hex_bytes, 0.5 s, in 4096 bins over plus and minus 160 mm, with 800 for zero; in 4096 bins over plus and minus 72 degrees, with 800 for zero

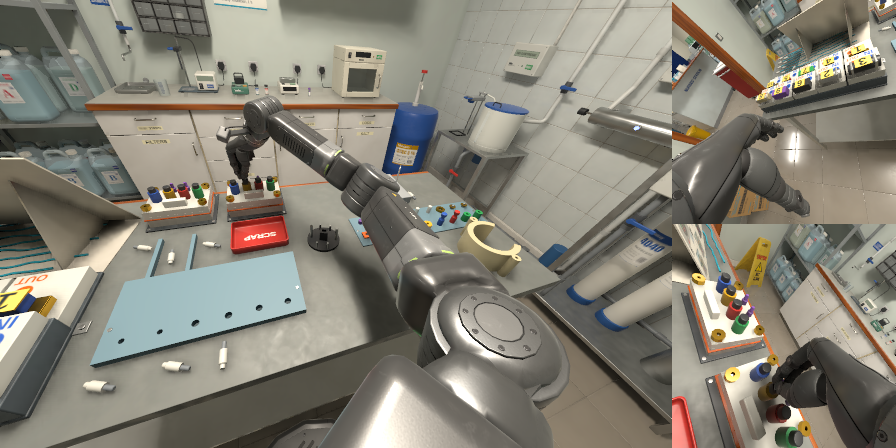R -253 356 605, -3 100 2, -83 -4 56, 0, tips 16 44 123, 24 51 125, 6 48 124, -10 43 56, -22 41 51. L -512 145 -327, 1 100 0, 74 -1 -67, 96, tips 15 12 123, 21 -106 124, 4 -106 125, -13 -107 122, -28 -104 102. Base. Head -48 38. Camera 473, 5 66 75, 100 -8 0

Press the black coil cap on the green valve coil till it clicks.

8027FF7C6800800800FFF8008008008008008008008008008008008008008008007FC8047FF800800800000800800800800800800800800800800800800800800800800800800800800
